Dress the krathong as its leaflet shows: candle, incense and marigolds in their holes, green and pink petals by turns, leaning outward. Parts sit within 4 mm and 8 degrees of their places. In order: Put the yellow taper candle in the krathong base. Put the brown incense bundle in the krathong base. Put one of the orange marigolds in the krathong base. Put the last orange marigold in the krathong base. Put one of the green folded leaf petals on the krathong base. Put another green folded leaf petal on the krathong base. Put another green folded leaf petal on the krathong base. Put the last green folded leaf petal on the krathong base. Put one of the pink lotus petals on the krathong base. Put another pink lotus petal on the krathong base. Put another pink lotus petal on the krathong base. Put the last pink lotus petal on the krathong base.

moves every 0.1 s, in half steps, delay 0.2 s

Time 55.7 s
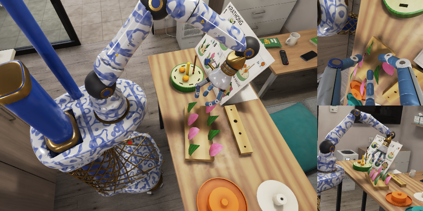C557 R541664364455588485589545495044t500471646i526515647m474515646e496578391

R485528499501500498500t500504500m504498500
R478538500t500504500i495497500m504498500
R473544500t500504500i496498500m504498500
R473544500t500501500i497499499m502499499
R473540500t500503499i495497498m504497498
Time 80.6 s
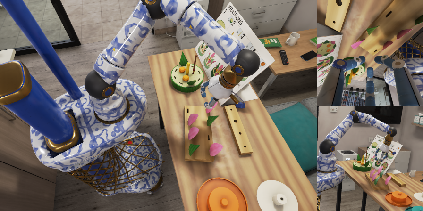C557 R546659356477595520403480483026t500478646i518510646m482511647e499584395

R528522474499518511500
R514510489500510504500
hold
hold
hold
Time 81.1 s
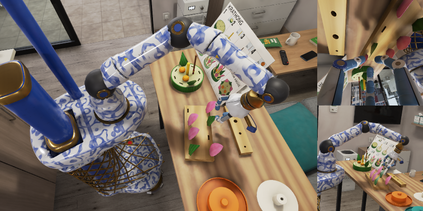C557 R556667346467591526407464505026t500478646i518510646m482511647e515598381

hold
hold
hold
R496508500498500499500e502506510
R489518499e499508515
R482530500496498498500
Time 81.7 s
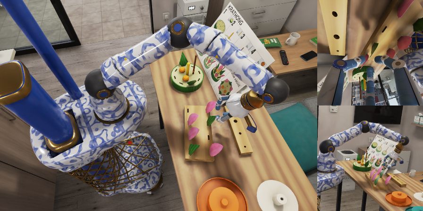C557 R556667346468591526406465505026t500478646i518510646m482511647e515598382

R477538502
R474540503499498497500
R475538501
R480534499
R487528500
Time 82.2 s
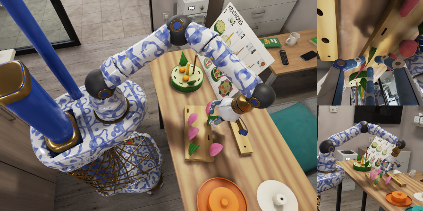C557 R551676347469592525406467505026t500478646i518510646m482511647e514599386

R491520500
R494512499
hold
R500502500
hold
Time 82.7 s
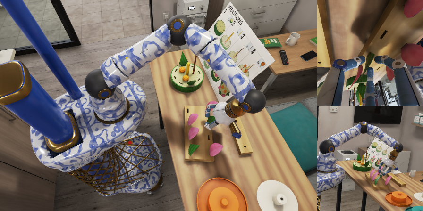C557 R548682346469592525406467505026t500478646i518510646m482511647e514601388

hold
Rt500502500i499499500m502499500
Rt500505500i497498500m504498500
Rm504497500
Rt500505500i496498500m504497500
Rt500505500i496498500m504497500
Rt500505500m504498500
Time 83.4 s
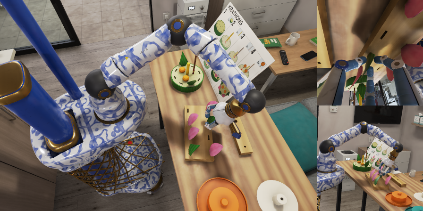C557 R548682347469592525406467505020t500482646i516509646m484509647e514601388

Rt500505500i496498500m505498500
Rt500501500i496498500m505497500
Rt500499500m500499500
Ri496497500m499500499
Ri496497500
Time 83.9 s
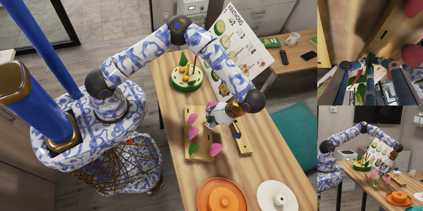C557 R548682346469592525406467505009t500488647i512507647m490507647e514601388

Ri498498500
Rt500506498i496497497m506496498
Rt500510495i492494493m511493494
Rt500512494i488492491m514491492
Ri490492493m510493493
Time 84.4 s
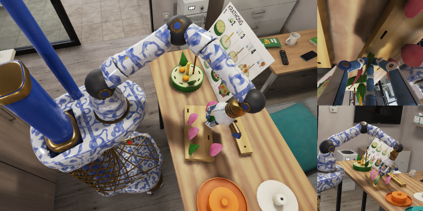C557 R548682346469592525406467505007t500486647i508505647m490506646e514601388

Rt500511494i491492494m509493494
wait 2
R500492500
R500484500
R500470500
R500456500i492491494m508492495
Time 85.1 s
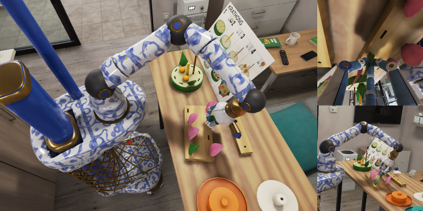C557 R548681347469592525406467505002t500488646i506505645m494505645e514600388

R500440500e487478503
R499428506500498500500
R501430530499496497500
R502442555500496496500
R502464588499494493500
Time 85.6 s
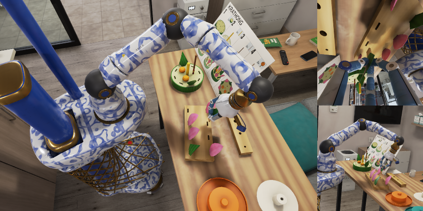C557 R548667348470592524405468504002t500488646i506504645m494505645e511595388

R503484613499490493500i493491494m507491494
R502494628499488493500e448488570
R501498630501488494500e450496567
R500500631501488498500
R498502631501488503500
